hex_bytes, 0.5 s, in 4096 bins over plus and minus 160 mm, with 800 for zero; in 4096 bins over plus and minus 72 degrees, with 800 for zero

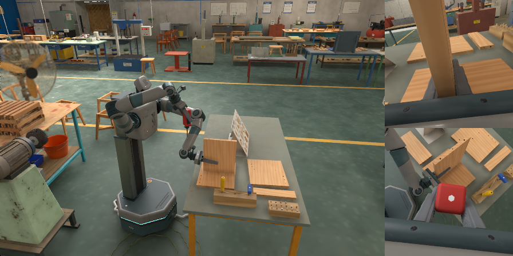R -33 695 1563, 43 87 26, 52 0 -86, 42. L 171 1115 1700, 97 19 -17, -18 1 -98, 18. Base. Camera 1220, -1 44 90, 100 1 0

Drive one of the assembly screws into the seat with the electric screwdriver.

80A808800800800800C097FE800806800800800FFF800800800
